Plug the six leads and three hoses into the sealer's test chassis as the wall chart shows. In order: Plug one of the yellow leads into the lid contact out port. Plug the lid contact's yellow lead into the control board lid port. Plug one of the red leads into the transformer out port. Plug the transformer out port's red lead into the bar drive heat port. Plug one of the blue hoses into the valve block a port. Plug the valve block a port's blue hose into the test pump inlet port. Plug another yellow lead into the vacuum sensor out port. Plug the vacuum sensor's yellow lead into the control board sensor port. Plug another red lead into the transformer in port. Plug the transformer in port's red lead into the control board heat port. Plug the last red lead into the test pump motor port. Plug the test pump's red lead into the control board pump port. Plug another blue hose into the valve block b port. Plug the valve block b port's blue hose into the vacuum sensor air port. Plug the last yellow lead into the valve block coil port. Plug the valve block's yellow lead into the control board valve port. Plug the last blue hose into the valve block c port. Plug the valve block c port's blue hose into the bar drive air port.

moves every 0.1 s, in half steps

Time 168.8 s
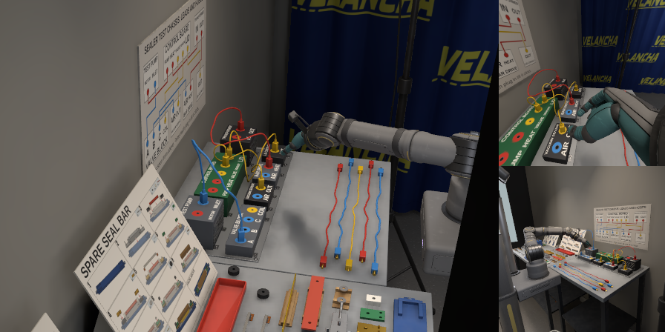C526 R527698668435570527541502591012t513522605i513557605m505537562e615662588

hold
hold
R502502506501498497500
R506502511503494495500
R512506519506488487500
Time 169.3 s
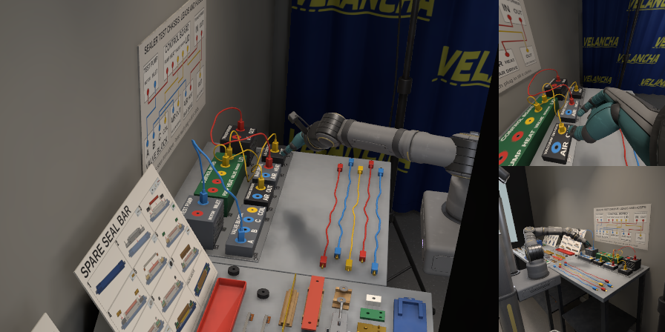C526 R528699668435571527540501592012t513522605i513557605m505537562e615661588

R518510530510482480500
R523514539514476472500
R527516546517472469500
R531516549519470467500
R532516548518468465500
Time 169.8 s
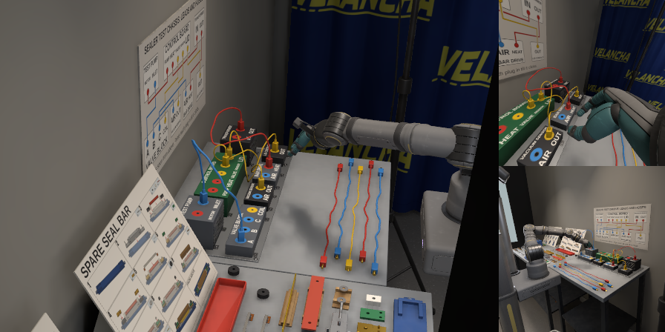C526 R533702675445579525523486596012t513522605i513557605m505537562e616657590

R533518550520468464500
R533518550519468462500
R533520550520468464500
R533520550519468462500
R531520551520468464500
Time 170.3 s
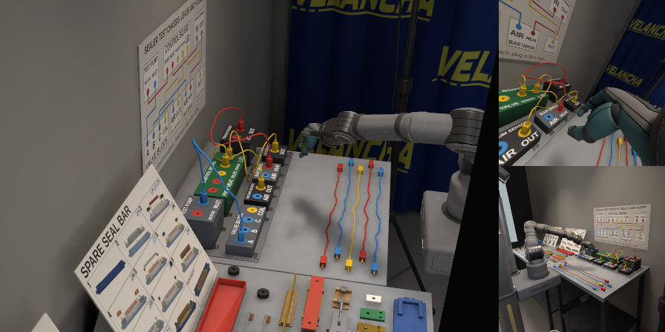C526 R540705684460588525498471596012t513522605i513557605m505537562e615650594

R531520551519466462500
R531520549519468462500
R532518548518468465500
R532518548518468465500
R532520548518468465500
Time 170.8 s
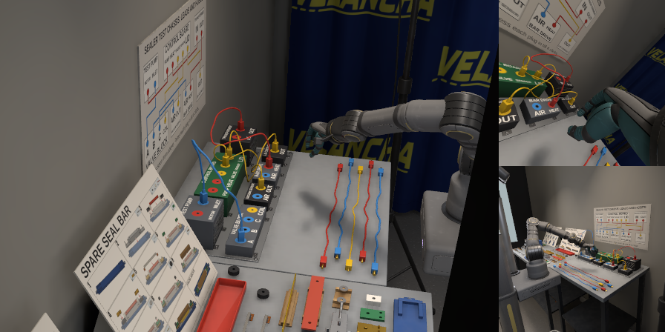C526 R546709693476592530470464588012t513522605i513557605m505537562e613645601

R532520548520468464500
R532522548520466464500
R532520548520466464500
R532522548519468462500
R532520548518468465500
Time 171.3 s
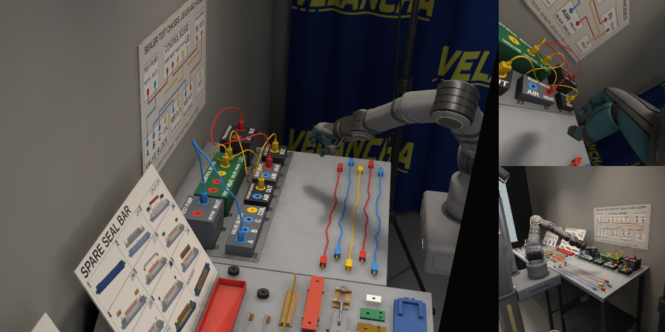C526 R553713703491592538443463574012t513522605i513557605m505537562e610641608

R532520548520468464500
R532520548518468465500
R532522548519468462500
R532522548519468462500
R534522548519468462500
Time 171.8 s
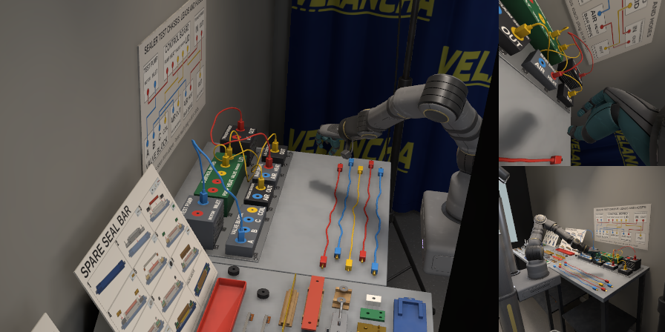C526 R559717712503587549422472555012t513522605i513557605m505537562e605640614

R534522548520468464500
R534524548520466464500
R534524548518468465500e458528526
R534528548518468465500
R534534546517470467500
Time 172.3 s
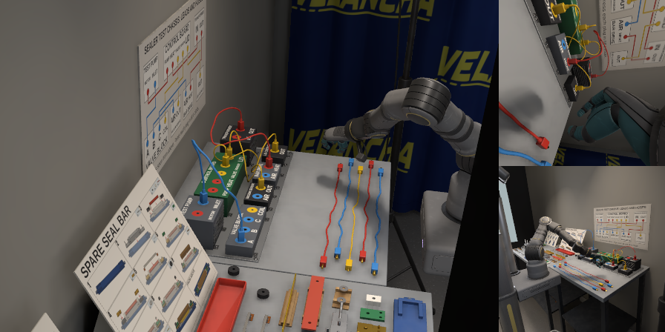C526 R566721721511578561407486534012t513522605i513557605m505537562e597645619

R534544546515474470500
R531554545513478475500
R527560539510482480500
R522552531506488486500
R517538522503492491500
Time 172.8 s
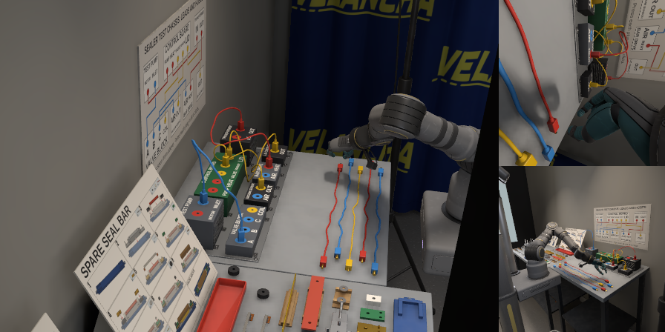C526 R571731729514572569402498521012t513522605i513557605m505537562e587656625

R511524513503496495500
hold
R501506504
hold
hold
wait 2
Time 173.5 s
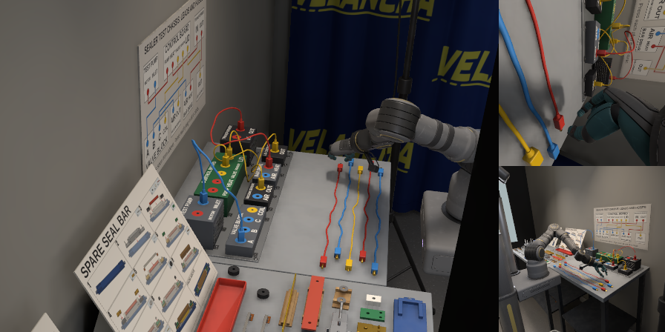C526 R572733730514571569402500520012t513522605i513557605m505537562e585659627

hold
hold
R499500498
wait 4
R499506504
R501514508
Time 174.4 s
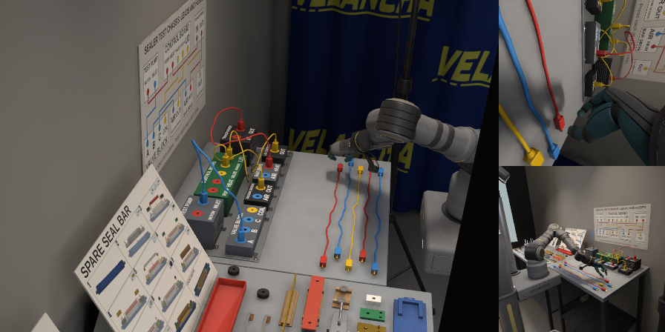C526 R572733730514571569402500520012t513522605i513557605m505537562e585659627

R502528514e483532514
R504540518499498498500
R506542517
R504540513t500503500i500497500
R502528512500500500500t500505500i500495500
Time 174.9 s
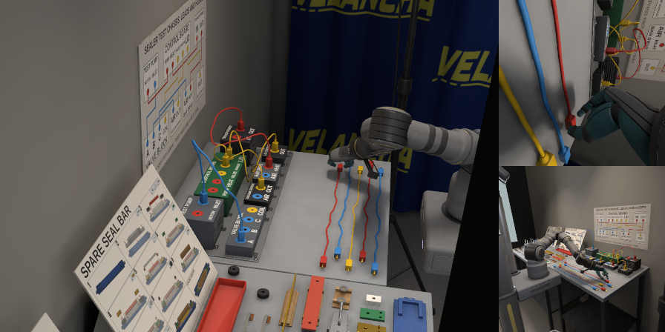C526 R573740732514571569402501519010t513523605i513556605m505537562e582665630

R501520508
Rt500505500i500495500
Rt499505500i500495500
Rt500501500i500498500
Rt501508497i502492497m500500499
Rt502517493i503484493m500500497
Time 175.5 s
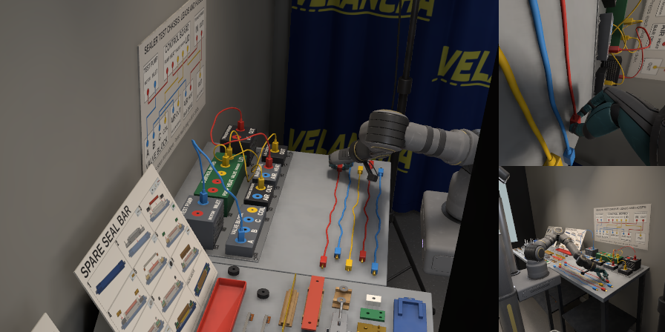C526 R573742733514571569402500519004t513527605i513552606m505537562e581667631

Rt503523490i504478490
Rm500500497
Rm500500497e506476517
R500502500e514446531
Rm500500497e522426550
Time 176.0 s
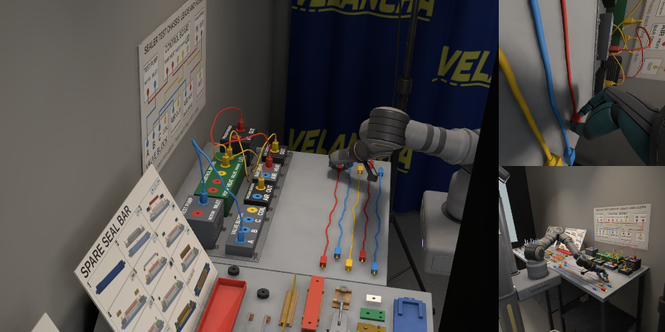C526 R573742733514571569402500519002t513529604i513551605m506537557e582665633

Re529422558
Re534422560
R501500502m500500498e539428561
R501494502498500501500e537440549
R501488502496502501500e531454532
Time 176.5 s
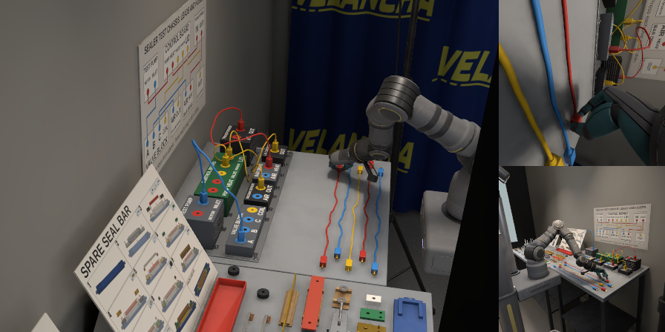C526 R573742733514571569402500519002t513529604i513551605m506537554e588651643

R499472503495504504500m500501498e533456517
R494456502492506509500
R484438503487510513500
R473424507481514519500
R455414510476520524500
